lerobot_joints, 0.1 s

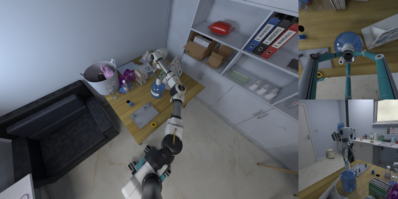R joints 95 61 -73 53 79 -106 119, 566 -686 318, 0 0 -100, -62 -78 0, 36, tips 0 -24 198, 22 12 199, -21 12 199. Torso joints 363. Base. Head -43 57. Camera 55 -60 1124, 39 -36 -85, -68 -73 0
{"j1.pos": 94.7, "j2.pos": 61.3, "j3.pos": -73.1, "j4.pos": 53.2, "j5.pos": 78.8, "j6.pos": -106.1, "j7.pos": 118.8, "grip.pos": 21, "thumb_x.pos": 0.0, "thumb_y.pos": -24.2, "thumb_z.pos": 198.4, "index_x.pos": 22.2, "index_y.pos": 11.8, "index_z.pos": 199.0, "middle_x.pos": -20.5, "middle_y.pos": 11.8, "middle_z.pos": 198.9, "t1.pos": 362.7, "forward.pos": 0.0, "left.pos": 0.0, "turn_left.pos": 0.0, "pan.pos": -43.0, "tilt.pos": 57.4}

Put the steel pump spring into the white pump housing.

{"j1.pos": 95.6, "j2.pos": 60.8, "j3.pos": -73.0, "j4.pos": 52.5, "j5.pos": 78.5, "j6.pos": -107.0, "j7.pos": 118.6, "grip.pos": 22, "thumb_x.pos": 0.0, "thumb_y.pos": -25.2, "thumb_z.pos": 198.4, "index_x.pos": 22.4, "index_y.pos": 12.7, "index_z.pos": 199.0, "middle_x.pos": -22.5, "middle_y.pos": 12.8, "middle_z.pos": 198.9, "t1.pos": 362.7, "forward.pos": 0.0, "left.pos": 0.0, "turn_left.pos": 0.0, "pan.pos": -43.0, "tilt.pos": 57.4}
